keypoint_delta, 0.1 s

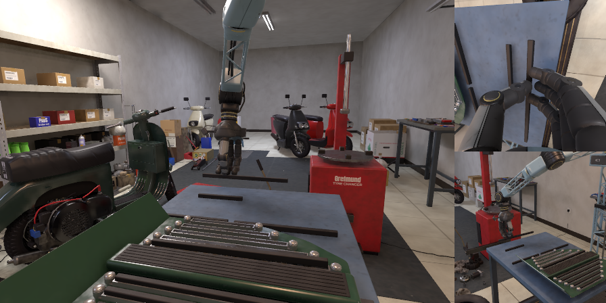R -9 243 943, -8 97 -25, 26 26 93, 3, tips 0 -8 173, 30 6 175, 0 19 178, -30 6 174. Camera 1142, 0 18 98, 100 2 0

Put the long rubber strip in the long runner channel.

R493497447502501503500499495t500515491i500489494m500500500r500488494
